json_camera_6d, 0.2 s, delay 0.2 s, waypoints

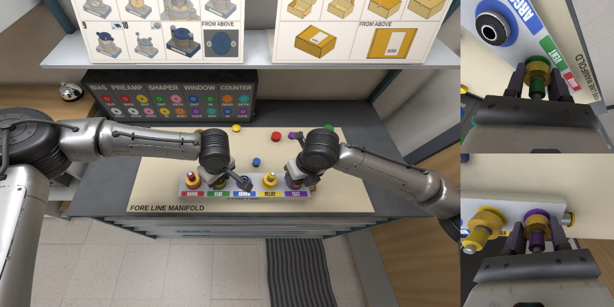R 209 80 569, 0 52 85, 97 -21 13, 43. L -38 80 570, 0 52 85, -75 57 -35, 42. Base. Head 0 59. Camera 604, 0 -52 -85
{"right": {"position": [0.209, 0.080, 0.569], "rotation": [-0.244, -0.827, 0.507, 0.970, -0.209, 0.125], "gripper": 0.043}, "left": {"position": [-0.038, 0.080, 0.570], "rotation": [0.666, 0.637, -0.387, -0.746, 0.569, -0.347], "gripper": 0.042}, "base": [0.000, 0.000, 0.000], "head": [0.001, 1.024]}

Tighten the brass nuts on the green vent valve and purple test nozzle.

{"right": {"position": [0.209, 0.079, 0.570], "rotation": [0.614, -0.674, 0.410, 0.789, 0.524, -0.321], "gripper": 0.034}, "left": {"position": [-0.037, 0.080, 0.570], "rotation": [-0.177, 0.841, -0.511, -0.984, -0.152, 0.092], "gripper": 0.032}, "base": [0.000, 0.001, 0.000], "head": [0.000, 1.024]}
